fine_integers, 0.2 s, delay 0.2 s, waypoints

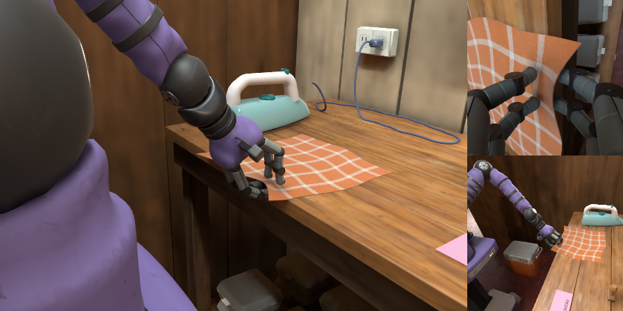R 490 325 815, 61 -3 -79, -79 4 -62, 13, tips 18 -15 146, 18 14 147, -18 14 147, -18 -14 147. Camera 59 -230 1137, 51 78 -36, 84 -54 0
49047,32454,81540,-17982,18883,-6457,1291,1842,-1524,14633,1842,1367,14681,-1842,1367,14680,-1842,-1393,14673

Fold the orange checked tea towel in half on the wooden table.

49148,32475,81977,-18000,18934,-6465,0,1842,-877,14634,1842,480,14688,-1842,481,14688,-1842,-613,14679
